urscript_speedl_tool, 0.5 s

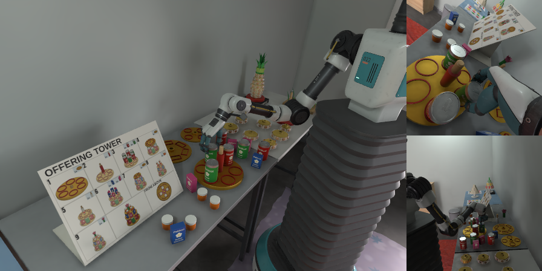R 77 632 975, 0 100 -1, -77 -1 -64, 49, tips 15 14 124, 24 78 125, 6 78 125, -10 43 56, -22 42 51. Base. Camera 721, 3 50 86, 100 -6 0

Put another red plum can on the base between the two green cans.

speedl(in_tool([0.000, 0.000, 0.000, 0.00, 0.00, 0.00]), a=5)
rq_move(76)
set_thumb([0.000, -0.016, 0.000])
set_index([-0.002, 0.017, 0.000])
set_middle([0.000, 0.019, 0.000])
set_ring([0.001, -0.006, 0.011])
set_little([0.001, -0.007, 0.012])
set_base([0.000, 0.000, 0.000])
